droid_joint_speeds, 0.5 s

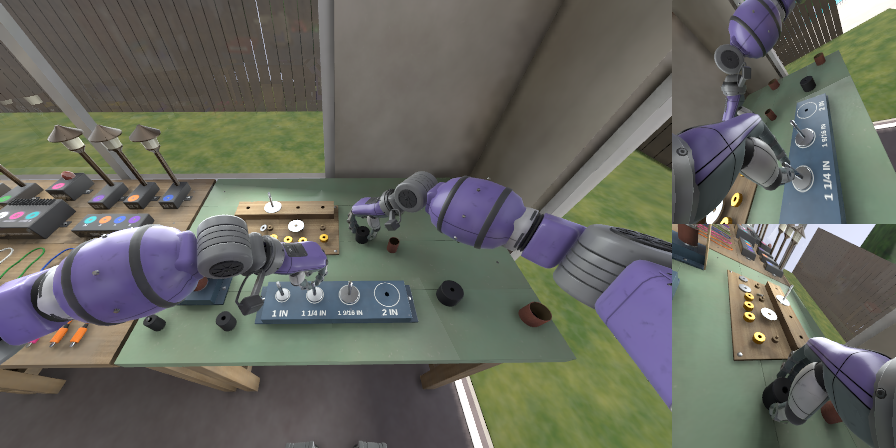R joints 83 35 -78 82 71 -45 -6, 566 -78 34, 0 0 -100, 64 77 0, 34, tips 15 22 124, 24 71 125, 6 71 125, -10 40 60. L joints 69 51 -70 128 52 -55 13, 380 50 84, 2 -4 -100, -50 87 -4, 0, tips 16 -37 124, 16 -56 125, 7 -45 64, -10 -42 57. Torso joints 463. Base. Head 0 48. Camera 150 0 529, 67 0 -74, 0 -100 0

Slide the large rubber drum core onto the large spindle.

[0.07, 0.08, -0.03, 0.19, -0.04, -0.06, 0.15, 0.80, 0.001, 0.004, -0.002, -0.001, -0.005, -0.001, 0.000, -0.006, -0.001, 0.000, 0.004, -0.006, 0.02, 0.01, 0.02, 0.02, 0.05, 0.00, -0.02, 0.96, 0.000, 0.017, 0.002, 0.000, -0.017, 0.003, 0.000, 0.000, 0.000, 0.000, 0.000, 0.000, -0.002, 0.000, 0.000, 0.000, 0.00, 0.00]
